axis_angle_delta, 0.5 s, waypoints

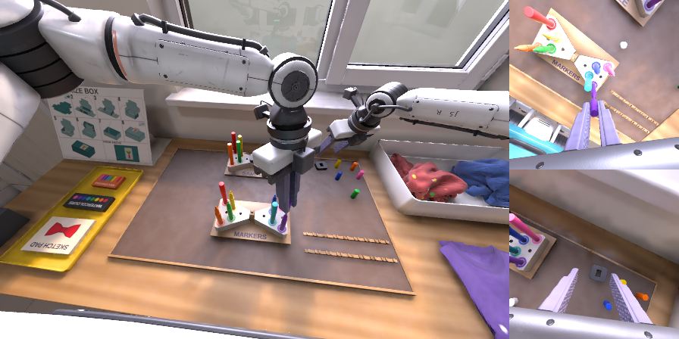R 649 -216 119, 39 13 -91, 31 -95 -1, 62. L 367 -49 186, -13 -13 -98, 70 -71 0, 15. Base. Camera 149 8 527, 68 6 -73, 9 -100 0

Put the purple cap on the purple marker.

right position: 2.1 -0.9 -5.6; rotation: -0.17 0.43 -0.89 8.7
left position: -0.1 0.0 0.0; gripper: 0.7
base: 0.0 0.0 0.0
